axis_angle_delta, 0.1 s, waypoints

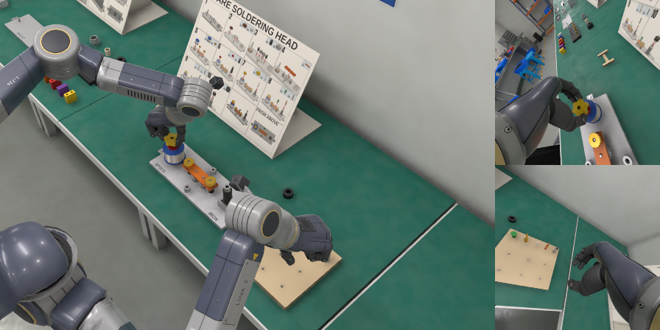R 482 -394 191, 0 1 -100, 97 -25 0, 29, tips 15 24 125, 24 69 125, 6 69 125, -10 40 66, -21 39 59. L 546 104 89, 0 0 -100, 13 -99 0, 30, tips 15 -24 124, 24 -70 125, 6 -69 125, -10 -42 57, -21 -41 52. Base. Camera 10 -756 1097, 45 49 -74, 73 -68 0

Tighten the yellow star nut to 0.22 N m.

right position: 0.0 0.0 0.1; gripper: 3.0; thumb: 0.0 0.0 0.0; index: 0.0 0.0 0.0; middle: 0.0 0.0 0.0; ring: 0.0 0.1 -0.1; little: 0.0 0.0 0.0
left position: 0.1 0.0 -0.1; rotation: 0.00 0.00 -1.00 49.0; gripper: 1.5; thumb: 0.1 -1.5 -0.4; index: -0.1 0.7 -0.1; middle: 0.0 0.9 -0.3; ring: 0.0 -0.1 -0.1; little: 0.1 0.1 0.0
base: 0.0 0.0 0.0
